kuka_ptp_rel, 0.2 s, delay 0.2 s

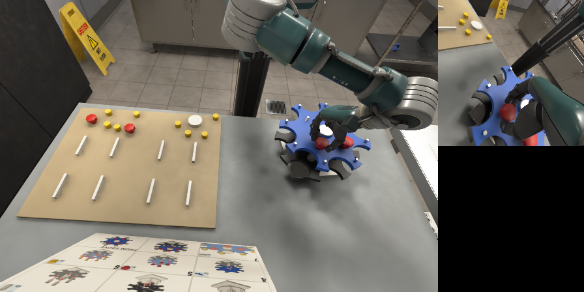R joints 86 12 -102 67 113 -100 -137, 511 -4 157, 9 2 -100, -97 -22 -9, 31, tips 15 22 124, 24 67 126, 7 69 125, -10 40 66, -21 39 60. Torso joints 821. Base. Camera 808 -357 611, -58 13 -81, 17 98 4

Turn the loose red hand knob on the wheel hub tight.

PTP_REL {A1 -0.82, A2 5.27, A3 1.64, A4 4.02, A5 3.22, A6 9.76, A7 18.92}
GRIP(11.8)
SET_thumb({thumb_x 1.0, thumb_y 15.5, thumb_z -4.1})
SET_index({index_x -0.9, index_y -5.1, index_z -2.4})
SET_middle({middle_x -0.6, middle_y -7.6, middle_z -2.4})
SET_ring({ring_x 0.1, ring_y 0.0, ring_z -3.0})
SET_little({little_x 0.8, little_y 0.1, little_z -3.0})
